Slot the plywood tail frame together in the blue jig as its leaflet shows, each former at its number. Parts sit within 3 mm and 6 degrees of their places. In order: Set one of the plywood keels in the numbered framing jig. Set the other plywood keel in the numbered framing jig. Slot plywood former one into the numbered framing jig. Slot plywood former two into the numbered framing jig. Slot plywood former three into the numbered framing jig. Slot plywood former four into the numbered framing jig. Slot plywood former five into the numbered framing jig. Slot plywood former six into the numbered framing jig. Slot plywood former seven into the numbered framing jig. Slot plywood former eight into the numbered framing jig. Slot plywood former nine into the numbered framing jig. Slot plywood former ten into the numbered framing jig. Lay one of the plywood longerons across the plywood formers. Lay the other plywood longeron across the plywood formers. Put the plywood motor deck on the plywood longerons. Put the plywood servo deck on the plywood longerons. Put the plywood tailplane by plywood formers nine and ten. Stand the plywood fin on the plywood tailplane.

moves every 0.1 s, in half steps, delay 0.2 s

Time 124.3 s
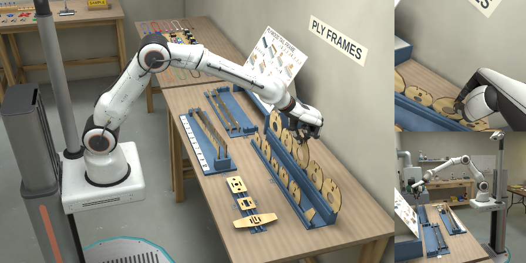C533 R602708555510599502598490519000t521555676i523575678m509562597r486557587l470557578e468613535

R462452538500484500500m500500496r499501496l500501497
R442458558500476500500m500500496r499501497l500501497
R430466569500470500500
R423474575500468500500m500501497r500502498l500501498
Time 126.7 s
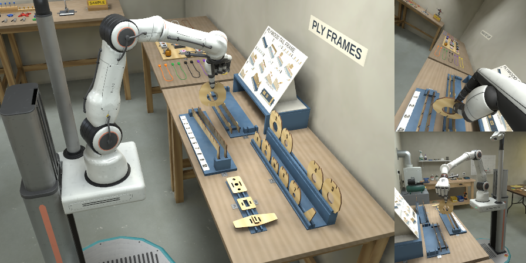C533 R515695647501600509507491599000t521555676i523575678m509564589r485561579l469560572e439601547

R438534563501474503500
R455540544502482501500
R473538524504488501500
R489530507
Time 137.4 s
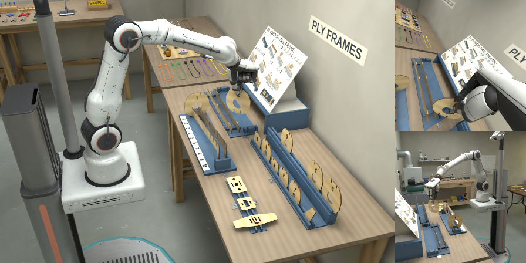C533 R544696632508599508555489583000t522555676i525575678m509564589r485560580l469559572e442602546

R427500534501464503500
R427502534501464503500
R429506535501462503500
R429510535501462503500
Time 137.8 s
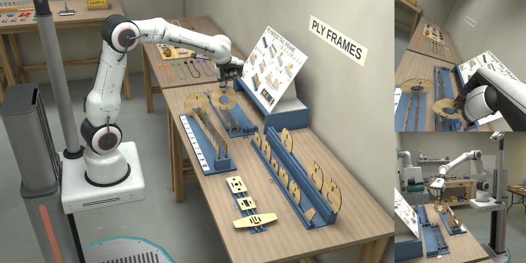C533 R529696641505599509531490595000t522555676i525575678m509564589r486561580l469559572e440601547

R429512535501462503500
R427516534501462503500
R435524530501466504500
R447532524501474504500
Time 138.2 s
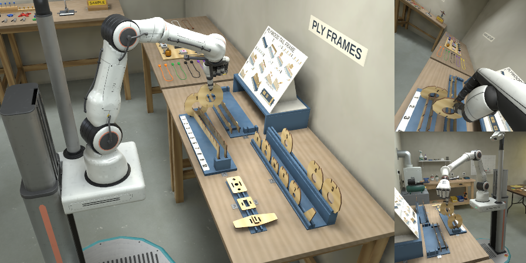C533 R513698649502599510503490599000t522555676i525575678m509564589r486561579l469559572e440602549

R468532514501482503500
R484528503
R497520497
R499514497t503515496
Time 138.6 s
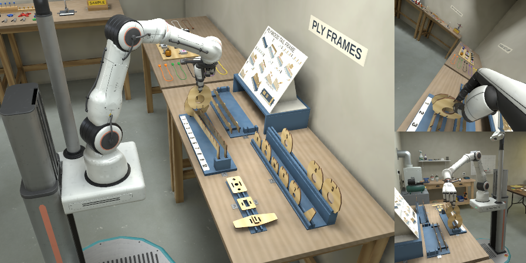C533 R502704655499599510483490598000t522555676i525575678m509564589r486561579l469559572e443604553

R499508497
hold
hold
hold
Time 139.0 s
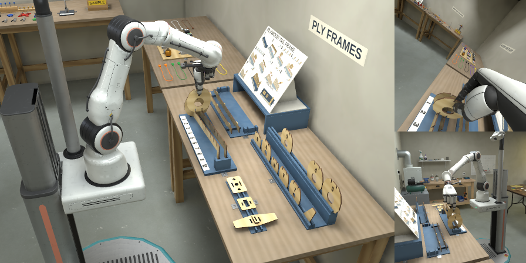C533 R502708655499599511482489598000t522555677i524575679m509564589r486561579l469559572e444604554

R499504497503504499500
R501512498505506498500
R501516496504504499500
R499518496
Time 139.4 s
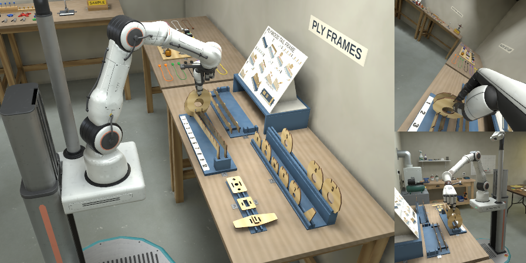C533 R502709655499599512484488598000t522556677i524575679m509564589r486561579l469559572e444604554

R499526497
R498530499
R499528497
R499524497
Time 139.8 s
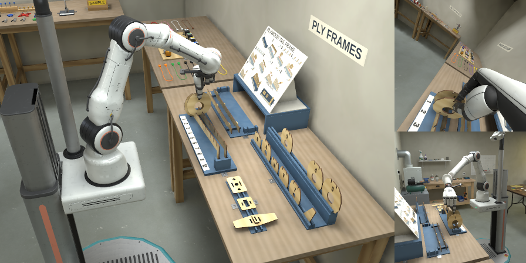C533 R502714655499599513485487598000t522556677i524575679m509564589r486561579l469559572e445605555

R499516497
R498510499
R499504497
hold
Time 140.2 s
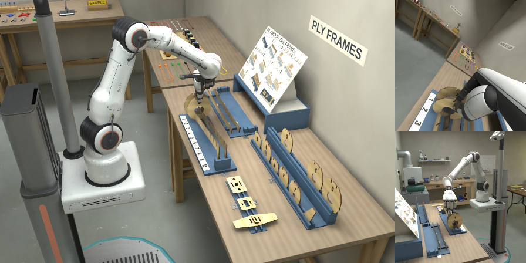C533 R502719655499599513485487598000t522556677i524575679m509564589r486561579l469559572e447606557

hold
hold
R499498497
hold
hold
hold
R499498497t504515495
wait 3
Rt503510496i501490496
Rt501503499i500497499
Rt500499500i500501500
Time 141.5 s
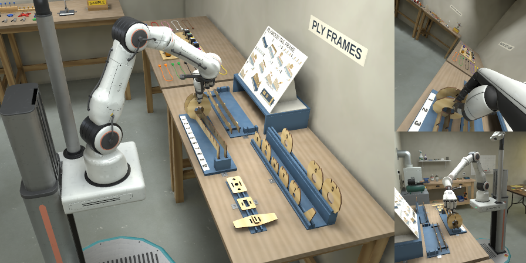C533 R502719655499599513485487598000t523556677i525575679m509564589r486561579l469559572e447606557

Rt500499500i500501500r501500500l499500500
Rt500498500i500502500
Rt500498500i500502500
Rt500494500i499508500m500500503r499499502l501500502
Rt500495500i499507500m500497506r499499505l502497507
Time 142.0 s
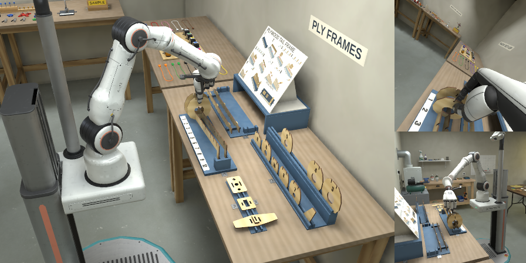C533 R502719655499599513485487598000t522553677i524577679m509564589r487561579l468559572e447606557

Rt499498500i498505500m500498511r499498505l501498505
Rm500500507r500498509l501498507
R499492497m499501506l501499506
R499476497r500499507l501499505
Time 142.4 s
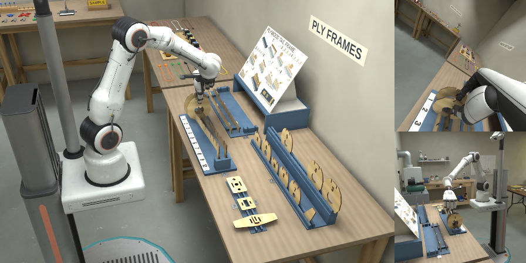C533 R502719655499599513485487598003t522548677i523584679m509561596r486559584l469557577e447606557

R500458494m500500503r500500503
R508448484500504500500m500500503r500500502l501500501
R521446469500510500500r500500501l501500501
R538448445500516500500m500499502
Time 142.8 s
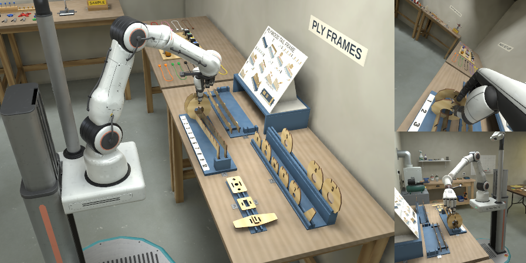C533 R502715655499599513485487598003t521549677i522585679m509562602r486557593l469555584e445605555

R551456427500520500500
R560464417500522500500
R563470414497522501500
R564476412497524501500
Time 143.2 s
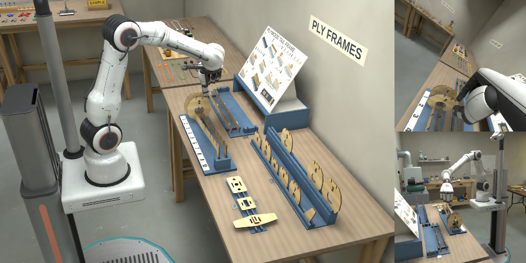C533 R510704644501599514496486599003t521549677i522585679m509562605r486557593l470555585e440602548

R562480413498524499500
R562484411498524499500
R564484412497524501500
R564486412497524501500
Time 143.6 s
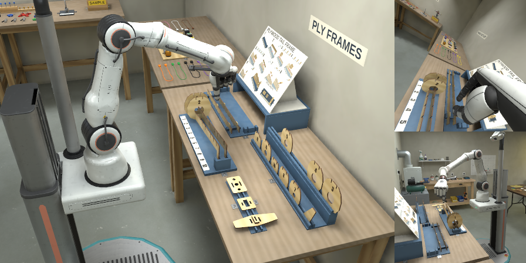C533 R526698623503599514516486598003t521549677i522585679m509562605r486557594l470555585e437600540

R564488412496526499500
R564490412496524499500
R564490412498524499500
R564492412498524499500
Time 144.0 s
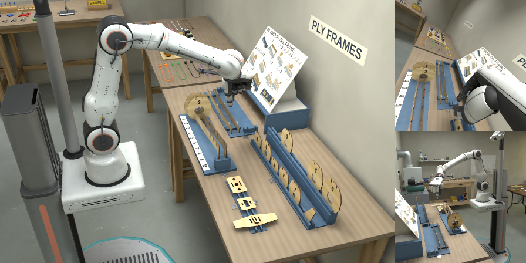C533 R538696607504599512532487594003t521549677i522585679m509562605r486557594l470555585e438599537

R566492413498526499500
R566494413496526499500
R564496412496524499500
R564496412498524499500
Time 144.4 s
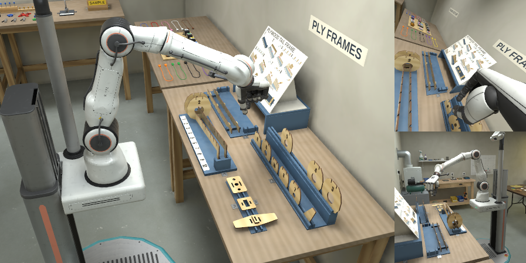C533 R552694587506599511549487586003t521549677i522585679m509562605r486557594l470555585e441600534

R563496414498524499500
R564498412498526499500
R563498414499526497500
R566500413497526497500
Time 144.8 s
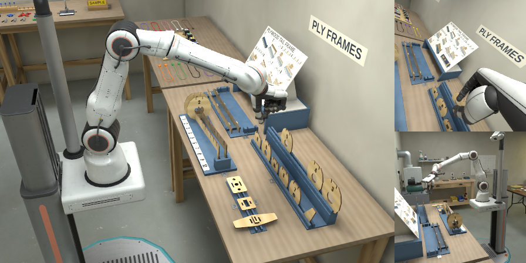C533 R567693568507599509564488576003t521549677i522585679m509562605r486557594l470555585e447602531

R563502414496524499500
R564502412498524499500
R566502413499524497500
R566504413499526497500
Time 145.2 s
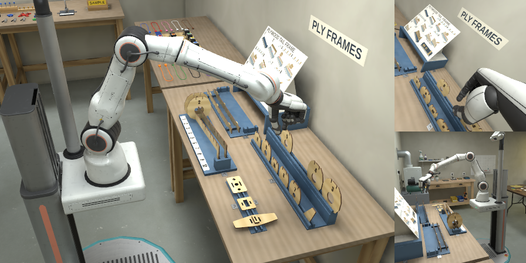C533 R582693547508599507579489561003t521549677i522585679m509562605r486557594l470555585e456606526

R563508416498526499500
R563510416496526499500
R563512416497524497500
R565514415497524497500
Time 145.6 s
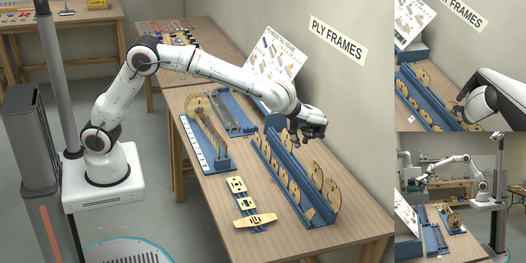C533 R595694530508599506588490547003t521549677i522585679m509562605r486557594l470555585e464611522

R565520417499524497500
R562530420499524497500
R554540430499522497500
R537546454497514497500
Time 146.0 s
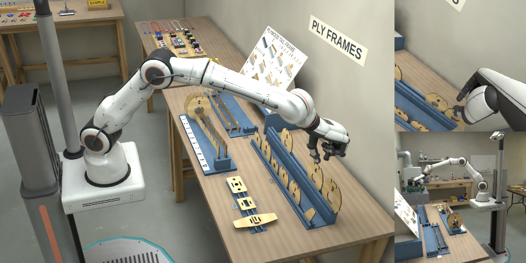C533 R609698511509600504595490530003t521549677i522585679m509562605r486557594l470555585e474619517

R519548477497508497500
R504542495
R499538502
R499530504
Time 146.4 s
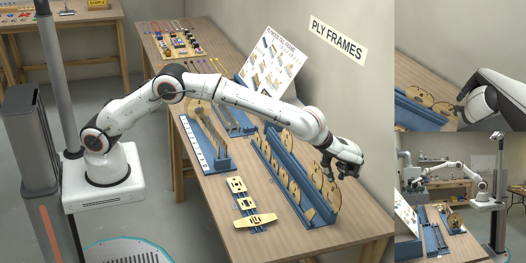C533 R618708499509600502598491519003t521549677i522585679m509562605r486557594l470555585e482628513

R499522504
R497510501
hold
hold
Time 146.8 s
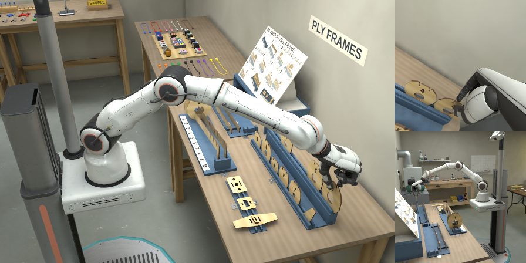C533 R618714499510599502598490519003t521549677i522585679m509562605r486557594l470555585e483629513

hold
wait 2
R498498506
hold
hold
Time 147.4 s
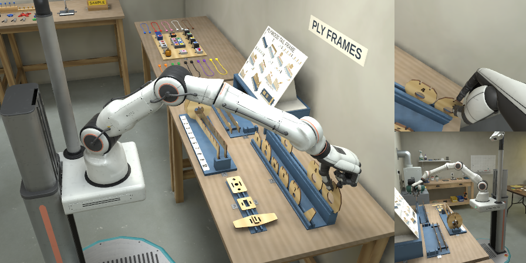C533 R618715499510599502598490519003t521549677i522585679m509562605r486557594l470555585e483629513

hold
Rt500503500i500495500
Rt500505500i501494500
Rt500505500i501493500
Rt500505500i501493500
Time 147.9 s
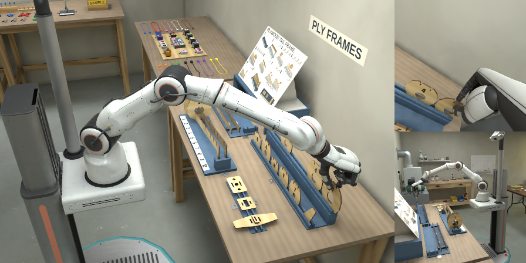C533 R618715500510599502598490519000t521551677i522582679m509562605r486557594l470555585e483629513

Rt500504500
Rt500501500i500496499
Rt500506498i501491497m500500498r500500498l500500498
Rt501512495i502487494m500499495r500500496l501500496
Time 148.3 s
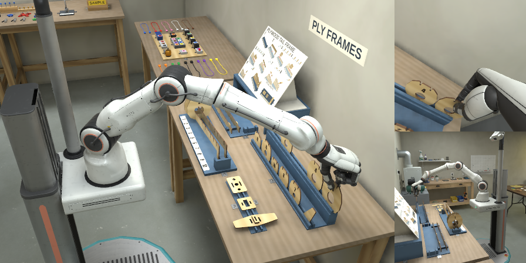C533 R618715500510599502598490519000t521554677i523577679m509561605r486557594l470555585e483629513

R497496501t502516494i503485494r500500496
R497486501m500500495r500500496l501501496
R497476501i503485495m500500495r500500496l501501496
R496468499r500501496
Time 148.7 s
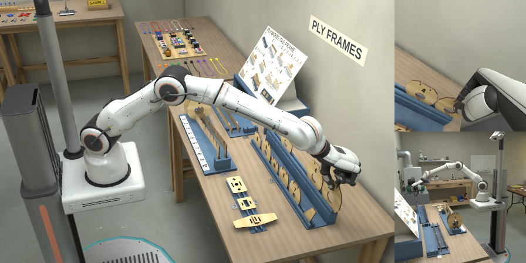C533 R618715500510599502598490519000t522556676i524575678m509561600r486557590l470555581e483629513

R495462502m500500496r500501496l500501497
R490446511500496500500m500500496r500501496l500501497
R481436523500492500500
R462432544500486500500m500501496r499501497l500501497
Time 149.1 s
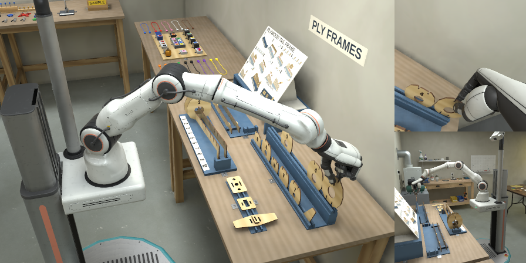C533 R617706501510599502597490520000t522556676i524575679m509561594r486558584l470557576e481627513

R446440566500480500500
R437450578499476502500m500502498r499502498l500501498
R433462583501474503500
R431472584501474503500
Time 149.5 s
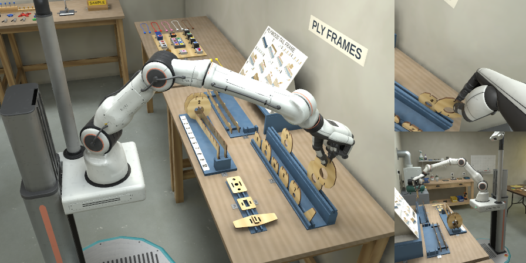C533 R609695511511599502595489531000t522556676i524575679m509562590r486559581l469558573e474619517

R431478584501474503500m500501499r500502499l500501500
R430482586501472503500
R430484586501472503500
R428486587501472503500
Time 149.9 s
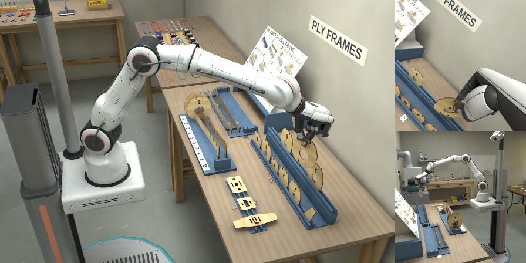C533 R593688532510599504586489551000t522556676i524575679m509564589r486561580l469560572e461609524

R428490587503472503500
R430492586503472503500
R430494586501472503500
R430496586501474503500
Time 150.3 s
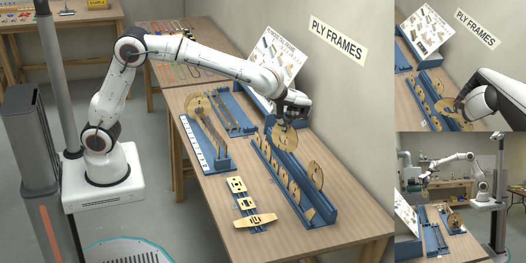C533 R580686548509599506575489565000t522556676i524575679m509564589r486561580l469560572e453605527

R430498586501472503500
R430498586501472503500
R428500585503472503500
R428502585503472503500
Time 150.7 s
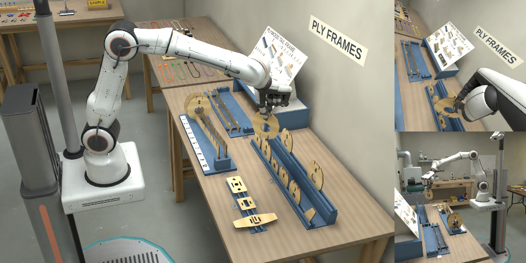C533 R565686568508599507560490579000t522556676i524575679m509564589r486561580l469560572e445601531

R430504586501472503500
R430504586502474501500
R430506586502474501500
R430508586501472503500
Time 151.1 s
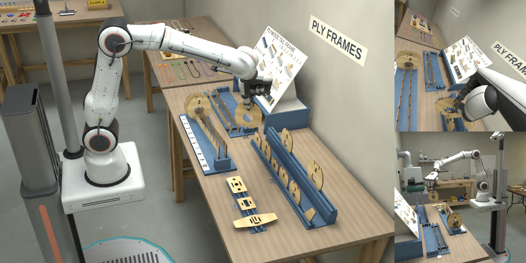C533 R550686586505600508543490590000t522556676i524575679m509564589r486561580l469560572e439600534

R430510586501472503500
R430510586503472503500
R430512586504472501500t503515495
R431516584502474501500
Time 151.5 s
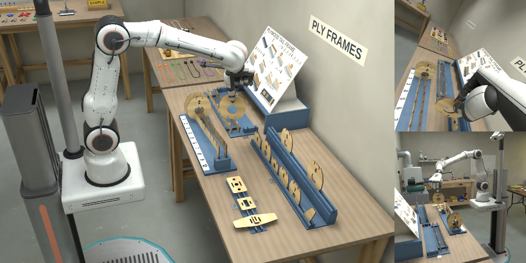C533 R535688605503600509524490597000t522556676i524575679m509564589r486561580l469560572e436599536

R431518584502474501500
R431520584502474501500
R434526581501474503500
R437532580503474503500
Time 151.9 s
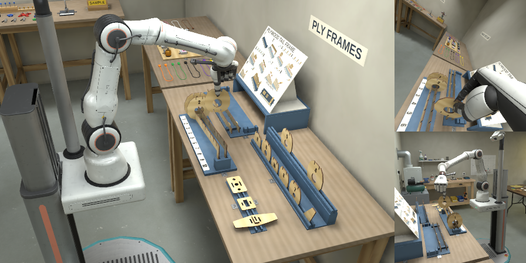C533 R521692624502600510504490599000t522556676i524575679m509564589r486561580l469560572e436599540

R440538575504476501500
R453544558502482501500
R468546538502488501500
R486538516
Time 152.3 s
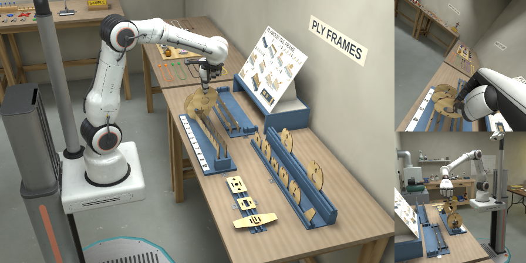C533 R508699641499600509486491599000t522556676i524575679m509564589r486562580l469560572e439601546

R495528502
R499516497
R499510496
hold
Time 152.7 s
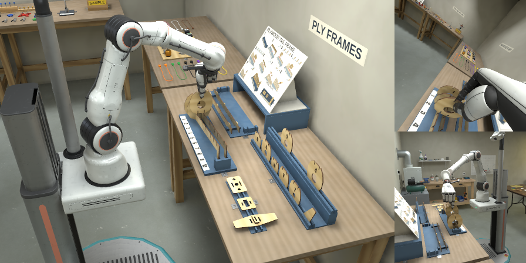C533 R505707645499600510482490598000t522556676i524575679m509564589r486562580l469560572e443603550

hold
R499498497
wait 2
R499498496
hold
R499498496
